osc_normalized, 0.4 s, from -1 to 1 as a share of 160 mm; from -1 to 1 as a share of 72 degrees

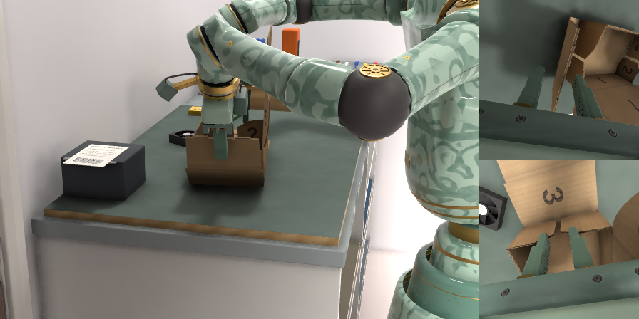R 510 -107 93, 1 0 -100, -100 1 -1, 28. L 506 204 128, 0 -47 -88, 1 -88 47, 40. Base. Camera 380 1358 478, 8 -95 -31, -100 -9 1

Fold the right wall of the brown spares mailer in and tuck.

[0.000, 0.000, 0.000, 0.000, 0.000, 0.000, 0.45, -0.003, -0.076, -0.137, 0.000, 0.002, 0.000, 1.00, 0.000, 0.000, 0.000]
